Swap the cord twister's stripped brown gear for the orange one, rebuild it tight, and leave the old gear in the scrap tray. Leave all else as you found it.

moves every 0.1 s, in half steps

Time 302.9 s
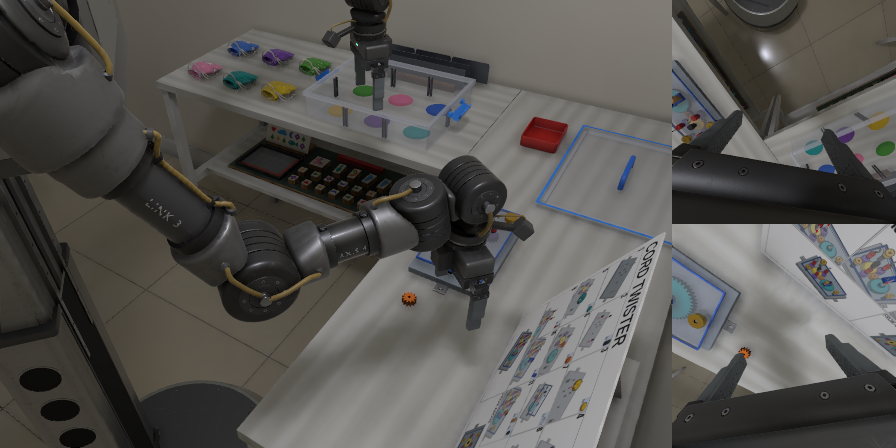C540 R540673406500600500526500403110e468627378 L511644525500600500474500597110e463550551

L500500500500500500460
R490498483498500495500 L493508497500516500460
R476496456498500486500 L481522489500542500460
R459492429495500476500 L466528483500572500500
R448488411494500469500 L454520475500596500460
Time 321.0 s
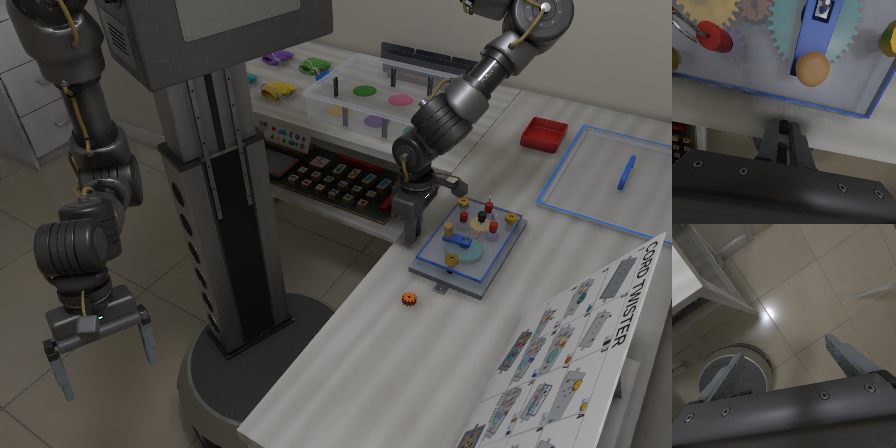C540 R409677375504597474419487442110e391649462 L531698471500600500445500417015e580593489

hold
hold
hold
L500500500500500500515
hold
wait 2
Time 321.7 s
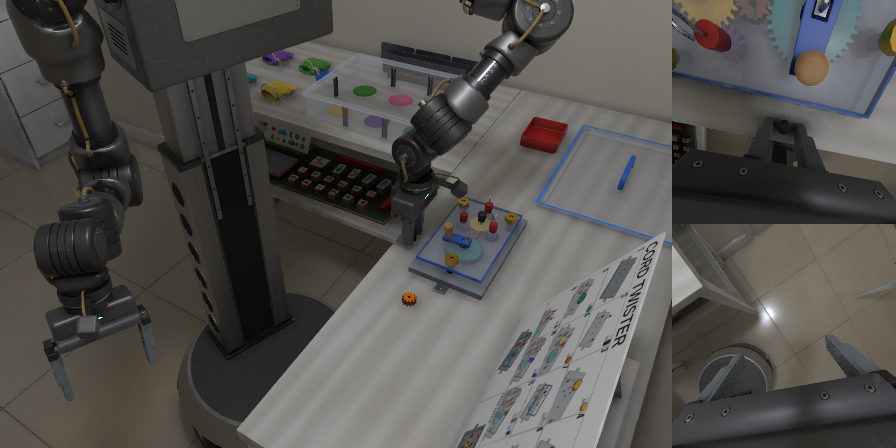C540 R409677375504597474419487442110e391649462 L531698471500600500445500417030e580593488

L502494501
L503468499
L506438496500500500505e514454489
L522414486e523428488
L542408475e529414498
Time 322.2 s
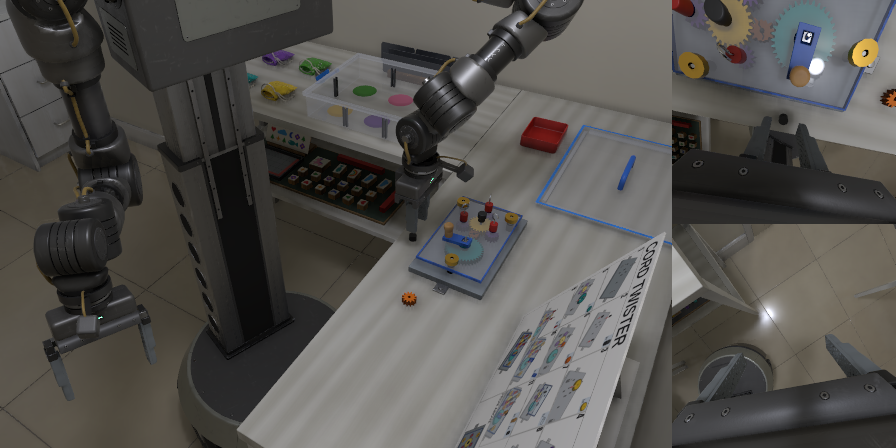C540 R409677375504597474419487442110e391649462 L533685469500600500445500417035e583585487

L567420458e530416511
L585448448e526434520
L590490446e517466521
L578530452e505502513
L551558470e495528502
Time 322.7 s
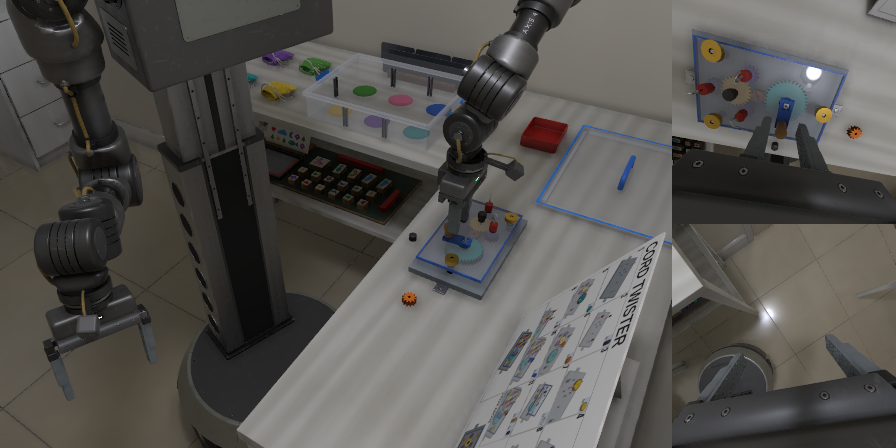C540 R409677376504597474419487442110e391649462 L552681457500600500445500417035e588573491

L521564487
L503548499
L498524499
hold
hold
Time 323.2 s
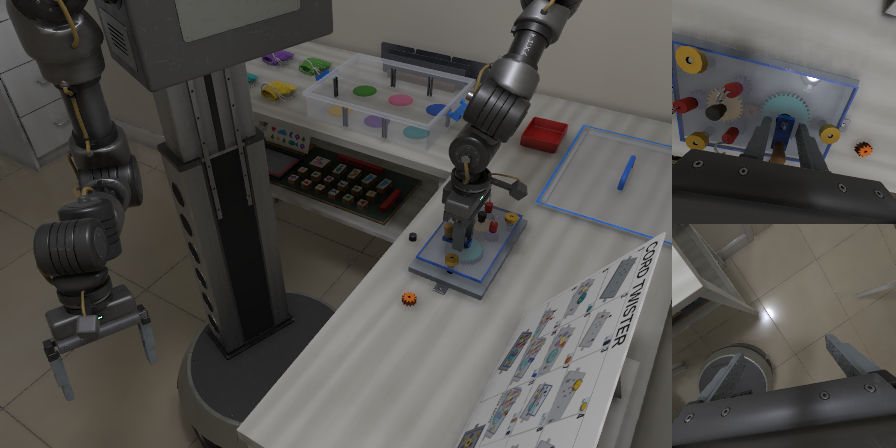C540 R409677375504597474419487442110e391649462 L553689457500600500445500417035e586579490

hold
L500500500500500500465
hold
hold
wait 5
L500492500
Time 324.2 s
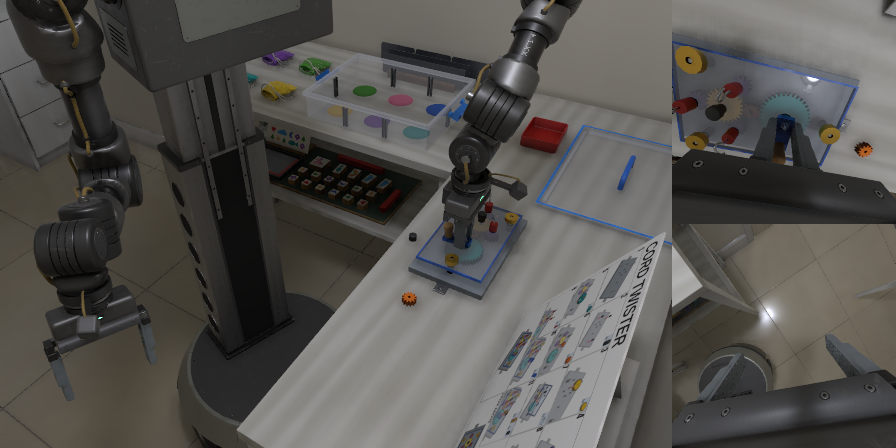C540 R409677375504597474419487442110e391649462 L553689457500600500445500417021e586579490

L500482500
L500472500
L500468500
L500476500
hold
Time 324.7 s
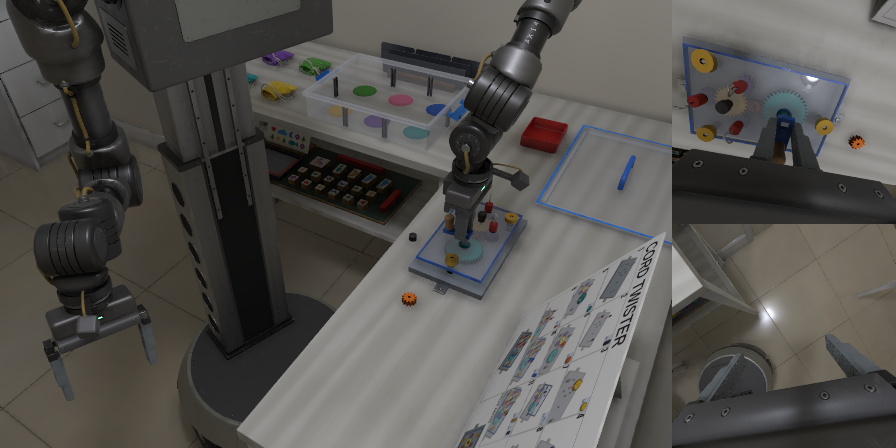C540 R409677376504597474419487442110e391649462 L553683456500600500445500417021e587575491

hold
hold
L500490476
L499480449
L498484416
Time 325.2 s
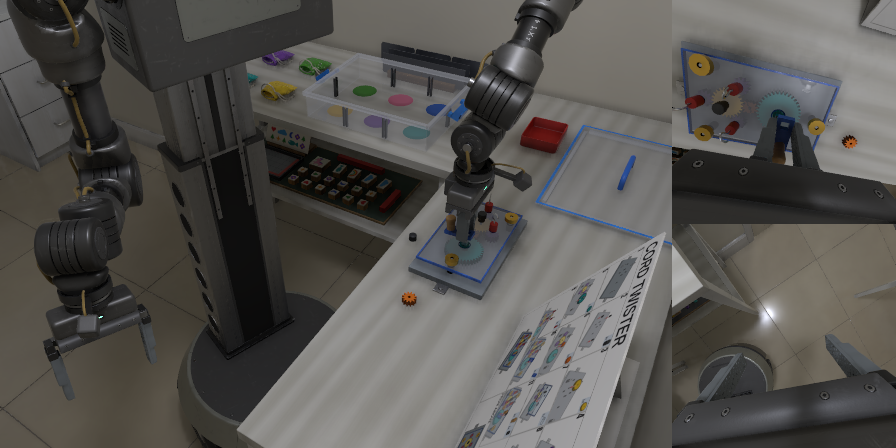C540 R409677376503597474419487442110e391649462 L553681452500600500445500417021e586574488

L496498400
L497514389
L496528391
L497546403e439530427
L498560420
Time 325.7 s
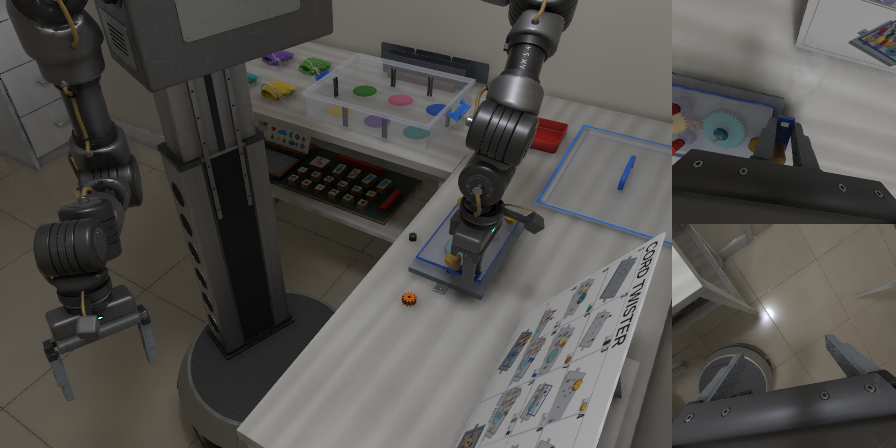C540 R409677375503597474419487442110e391649462 L552685427500600501445500417021e574578470

R500500500 L499568447
L499566473
L501544494
L502522501
hold
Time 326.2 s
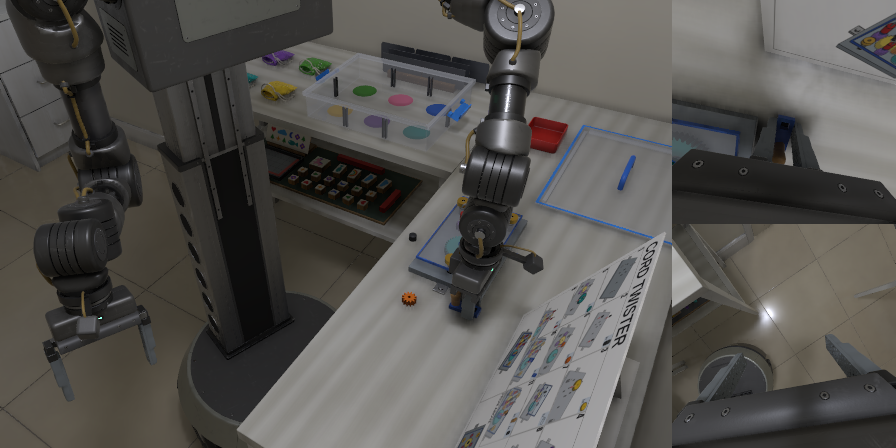C540 R409677375503597474419487442110e391649461 L551697420500600500445500417021e565587464

hold
hold
L500500500500500500500
hold
hold
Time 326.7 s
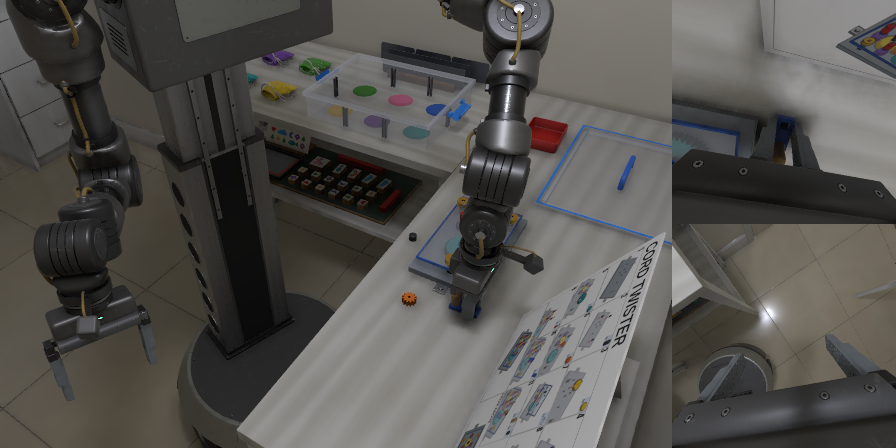C540 R409677375504597474419487442110e391649462 L551697420500600500445500417021e565587464

hold
L500500500500500500514
hold
hold
hold
L500498500
